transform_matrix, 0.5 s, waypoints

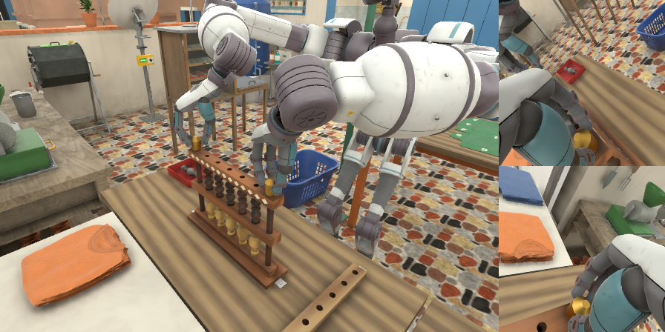R 788 -227 287, 0 1 -100, 62 -78 -1, 22, tips 21 36 153, 34 78 154, 9 77 154. L 820 73 287, 1 0 -100, 39 92 0, 21, tips 21 -37 153, 34 -79 154, 8 -78 154. Base. Camera 1247 396 623, -65 -59 -49, -67 74 0
right matrix: 0.782 0.624 0.003 0.788 0.623 -0.782 0.012 -0.227 0.010 -0.007 -1.000 0.287; gripper: 0.022; thumb: 0.021 0.036 0.153; index: 0.034 0.078 0.154; middle: 0.009 0.077 0.154
left matrix: -0.920 0.393 0.009 0.820 0.393 0.920 -0.004 0.073 -0.010 -0.001 -1.000 0.287; gripper: 0.021; thumb: 0.021 -0.037 0.153; index: 0.034 -0.079 0.154; middle: 0.008 -0.078 0.154
base: 0.000 0.000 0.000

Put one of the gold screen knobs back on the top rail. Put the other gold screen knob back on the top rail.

right matrix: 0.999 -0.049 -0.003 0.788 -0.049 -0.999 -0.001 -0.226 -0.002 0.002 -1.000 0.284; gripper: 0.020; thumb: 0.021 0.035 0.153; index: 0.034 0.079 0.154; middle: 0.009 0.078 0.154
left matrix: -0.432 0.902 -0.001 0.820 0.902 0.432 0.008 0.072 0.007 0.003 -1.000 0.284; gripper: 0.020; thumb: 0.021 -0.037 0.152; index: 0.034 -0.080 0.154
